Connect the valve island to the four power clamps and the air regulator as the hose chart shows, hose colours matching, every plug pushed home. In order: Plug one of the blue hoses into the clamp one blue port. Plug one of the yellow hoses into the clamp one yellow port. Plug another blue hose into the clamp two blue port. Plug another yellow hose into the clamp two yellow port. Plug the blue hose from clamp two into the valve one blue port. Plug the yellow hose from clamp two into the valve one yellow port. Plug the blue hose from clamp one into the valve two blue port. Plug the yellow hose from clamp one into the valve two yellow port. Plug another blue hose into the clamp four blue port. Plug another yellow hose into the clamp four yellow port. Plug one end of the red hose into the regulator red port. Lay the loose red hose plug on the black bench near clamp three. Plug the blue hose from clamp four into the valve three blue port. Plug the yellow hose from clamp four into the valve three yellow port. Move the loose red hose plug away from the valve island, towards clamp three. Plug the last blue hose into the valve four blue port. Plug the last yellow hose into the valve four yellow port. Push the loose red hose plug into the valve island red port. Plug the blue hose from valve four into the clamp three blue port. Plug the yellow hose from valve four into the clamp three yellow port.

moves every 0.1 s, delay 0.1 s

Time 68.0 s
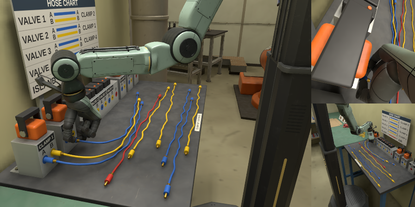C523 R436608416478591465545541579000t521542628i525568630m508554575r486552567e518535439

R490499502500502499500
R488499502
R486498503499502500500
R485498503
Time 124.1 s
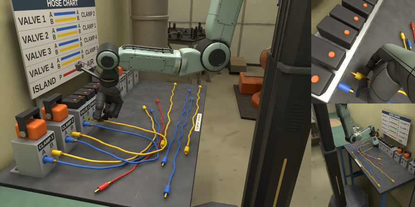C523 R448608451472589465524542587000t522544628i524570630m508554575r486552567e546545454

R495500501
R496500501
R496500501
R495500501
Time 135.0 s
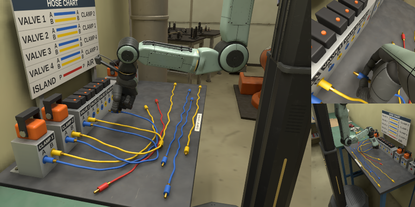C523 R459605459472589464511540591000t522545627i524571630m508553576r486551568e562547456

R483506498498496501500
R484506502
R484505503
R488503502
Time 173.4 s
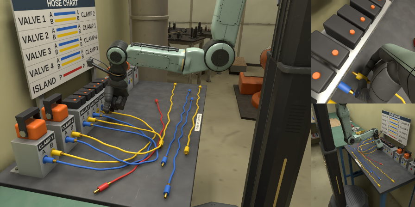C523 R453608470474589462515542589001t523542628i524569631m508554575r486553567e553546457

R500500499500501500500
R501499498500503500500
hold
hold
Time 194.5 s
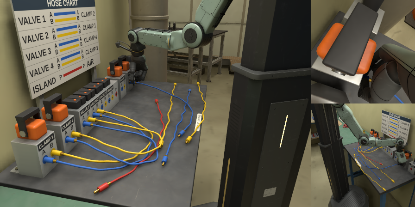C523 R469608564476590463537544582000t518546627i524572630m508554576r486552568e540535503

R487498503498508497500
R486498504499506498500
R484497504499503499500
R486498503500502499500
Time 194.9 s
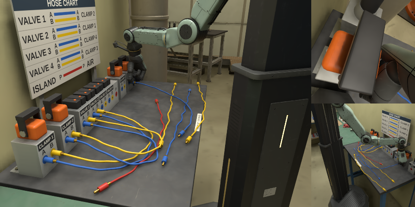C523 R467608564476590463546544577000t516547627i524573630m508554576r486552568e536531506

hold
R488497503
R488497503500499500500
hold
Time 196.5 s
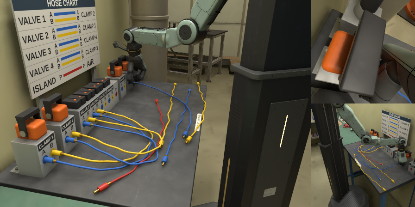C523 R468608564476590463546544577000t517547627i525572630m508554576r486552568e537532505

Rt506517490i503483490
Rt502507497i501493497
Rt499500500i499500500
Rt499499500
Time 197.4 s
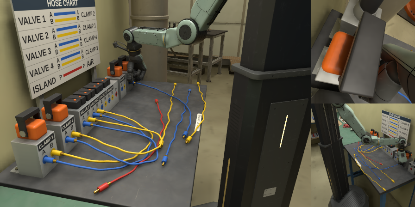C523 R468608564476590463546544577002t517544628i525575631m508554576r486552568e537532505

Rt503493501m500498509r500499506
Rt503497501i499500500m500499508r500499507
Ri500497500m500500506r500499506
Rm500501504r500498505
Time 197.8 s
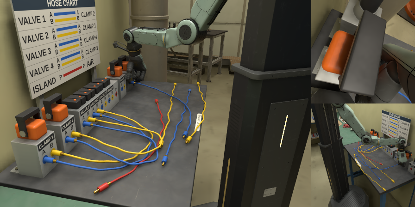C523 R468608564476590463546544577012t521535629i523580630m508552587r487549577e537532505

Rt501500500
hold
R501499500t502500500
R506492503500501500500
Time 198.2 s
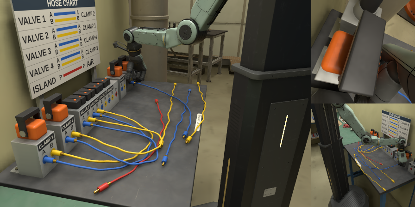C523 R468607564476590463546544577012t522535629i523578630m508552589r486548580e537532505

R512485506500502499500
R521485506502506498500
R529489506505511498500t499500500
R538494506507517497500
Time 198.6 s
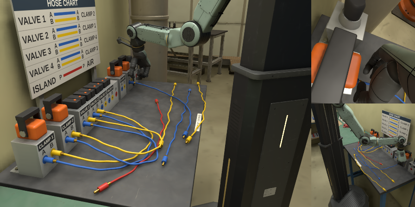C523 R477602567474592469554540574012t523535629i523578630m508552589r486548580e543536502

R543496507509521496500
R544498507509522495500
R544500507509522493500
R543501507509522492500
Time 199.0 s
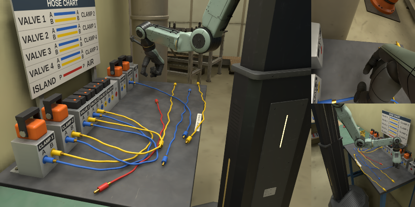C523 R498601572475597494581524554012t522535629i523578630m508552589r486548580e551540496

R540503507508522492500
R540507507508522492500
R541511507507522491500
R539514507506520492500
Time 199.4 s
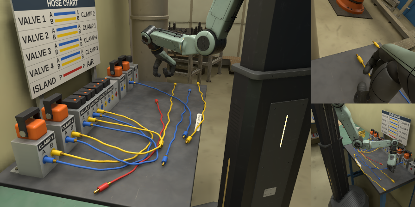C523 R517604575487599511596510526012t522535629i523578630m508552589r486548580e555541495

R536515507505517492500
R530514505503513493500
R521511504502509495500
R511506502502505497500
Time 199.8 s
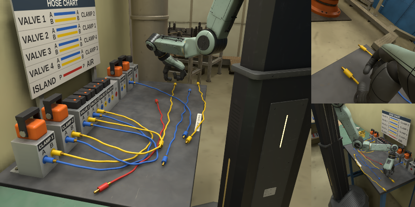C523 R528609578497599516600501509012t522535629i523578630m508552589r486548580e555541497

R504502501501502499500
hold
hold
R499504506500501500500
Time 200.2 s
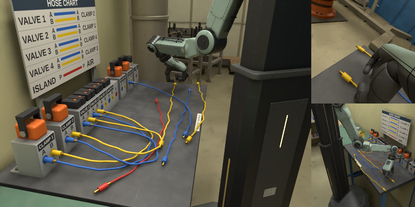C523 R529610578498599517600500508012t522535629i523578630m508552589r486548580e555541497

R498509513500502500500
R498512516500503500500
R498513515500503500500
R498513511
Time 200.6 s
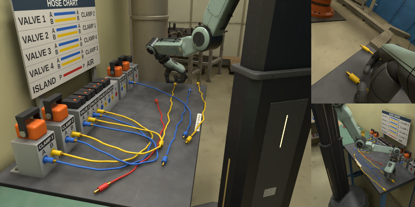C523 R529616585499599517600500503012t522535629i523578630m508552589r486548580e551538504

R499512505
R500510501
R500509500
R500505500
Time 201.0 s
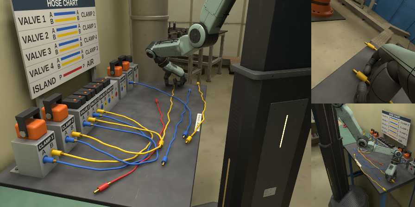C523 R528619586499598517600500503011t522535628i523578630m508552589r486548580e549536507

Ri500500501
Rt500502501i500497501
Rt500504501i500496501
hold
Ri500496501
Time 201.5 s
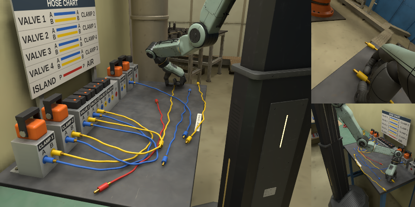C523 R528619586499598517600500503006t522538628i524575630m508552589r486548580e549536507

Ri501496501
Rt500501500i501495500
Rt500502500i501495500
Rt500501499i500497499
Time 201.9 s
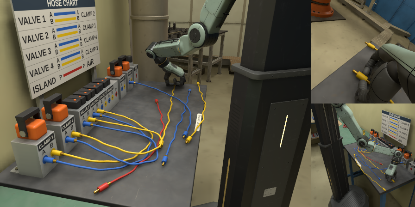C523 R528619586499598517600500503003t522539628i525571630m508553589r486548580e549536507

Rt501510495i501490494m500500497r500501497
Rt502519490i503483489m500500496r500500496
Rt503520490i504482489
Rt503521491i504481490m500500496r500500497
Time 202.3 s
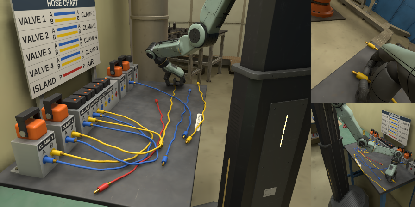C523 R528620586499598517600500503000t521542626i525568628m508553585r487548576e549536507

R500502500m500500496r500500497
Rm500500496r500500497
Ri504481489m500500496r500501497
R501497500m500500496r500501497
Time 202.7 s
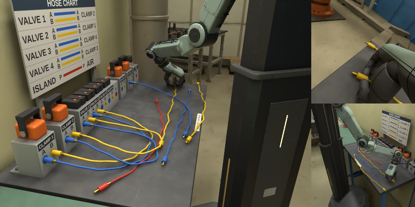C523 R528620586499598517600500503000t521542626i525568629m508553581r486549572e548536507

R501488501
R503476508501499501500t505518491i504482489m500500497r500501497
R507468517502496504500t505514494i503485492m500501497r500501497
R512464525503494506500t504512495i502487493r500501497
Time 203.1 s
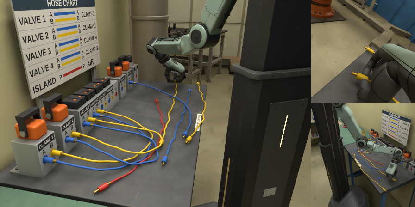C523 R530608591494598519600504507000t521542627i524569630m508553576r486550568e552538505

R515461533504493506500t504514493i503485491r500501498
R515462535504493506500t504514493i503486491m500501499r500502499
R513467532503495505500t504512495i503488493
R511473527503496503500i501487493
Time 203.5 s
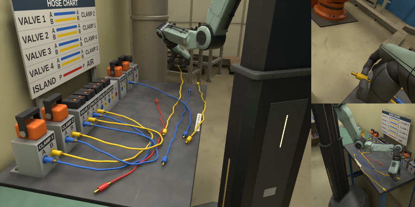C523 R536592606484596523598512517001t522542627i526569630m508554575r486552567e557538507

R508479522503497502500
R502488512502496502500t503509496i501490494
R493498498500493502500t503508497i501491495
R484506487498489502500
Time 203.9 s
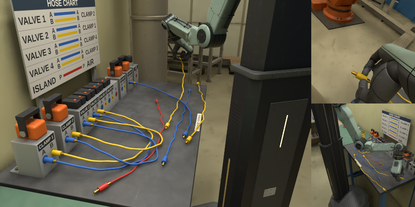C523 R536588610479595523596515524001t522542627i525569630m508555575r486552567e558538509

R476509481498485503500m500500501
R471510477497481504500
R467512475496478504500t502510496
R466513474495477504500
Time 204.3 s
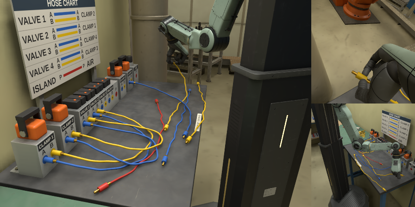C523 R523593599470595511585521549001t523541628i524569630m508555576r486552567e560541501

R466512474494476504500t502512494i502488493
R466512475494476504500t503514493i503486492
R466512474494476504500t503516492i503484490
R465513474494476503500t504518491i504482489
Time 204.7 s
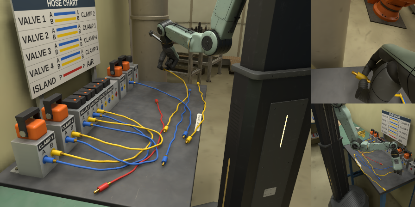C523 R507598587465593490561530574001t522542627i526569630m508555576r486552567e560542496

R465513474494476503500t504520490i503480487
R465513475494477502500
R468513477494479501500t505522489i504479486
R472511481495482501500i505479487
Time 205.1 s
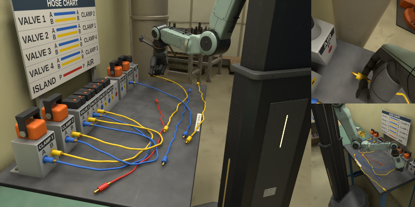C523 R492604575471591471531538587000t522542627i525568630m508555576r486552567e557542496

R478509487496486501500
R481506494497492501500
R483505499499497501500
R484504502
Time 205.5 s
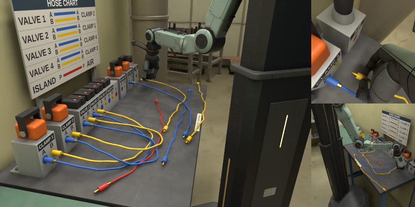C523 R482608571475589463518542589000t522543627i524569630m508555576r486552567e553540499

R485504503
R489503502
R495501501t505519491i505480488
Ri504481488
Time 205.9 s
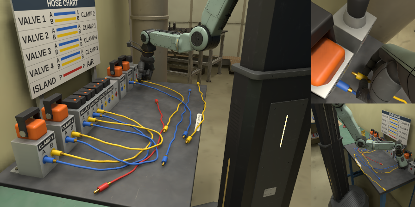C523 R478609572474589463518542589000t522542627i524568631m508555576r486552567e550538502

Rt504515494i503484491m500500498r500500499
Rt503511496i502488493
R500500500500502500500t503509497i501489494m500500499
R498499500499505499500
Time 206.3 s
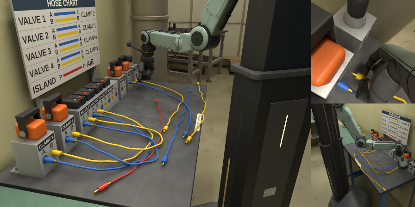C523 R479609572474589463519542589001t522542628i524568631m508555574r486552566e550538501

R498498500499505498500m500500501r500500501
hold
hold
R498499501500498501500
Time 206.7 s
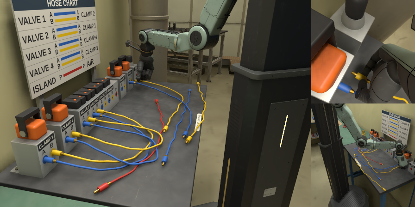C523 R478608572474589464524543587001t522541629i524568631m508555575r486552567e548538502

R496499502501497502500
R495499502
R495500501500499500500
R495500501
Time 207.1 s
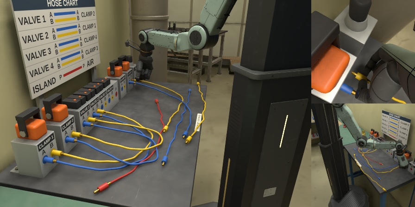C523 R476608573474589463520542588001t522541629i524568631m508555575r486552567e548537503

R496500501
R496500501
R497499501
R498499501
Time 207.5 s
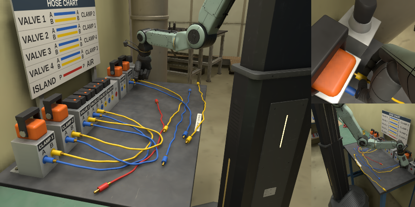C523 R474608573474589463520542588001t522541629i524568631m508555575r486552567e546536504

Rt503513494i502487493
Rt504515492i503485491
Rt504518491i504483489
R498500500500501500500t504521489i504480487m500500501
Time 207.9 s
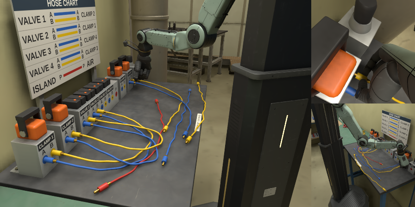C523 R474608573474589463521542588000t523542628i526569631m508555575r486552567e546536504

R495499501499504499500t504522488i503478485
R493498501498508497500
R491498502497510496500
R489499502497510496500
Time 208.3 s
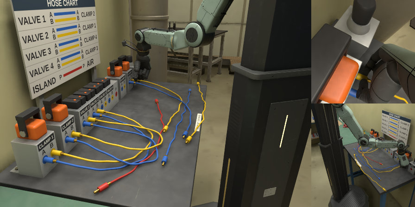C523 R473608574473589463533544583000t520543628i525568631m508555576r486552567e543534506

R488498502497510496500
R487497503497509496500
R486497503498506497500t506521488
R484497504499504498500
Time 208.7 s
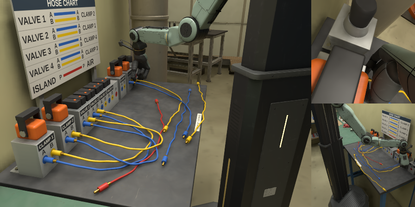C523 R471608574473589463546546576000t517543627i525569631m508555576r486552567e537530510

R487498503
R489497503
hold
hold
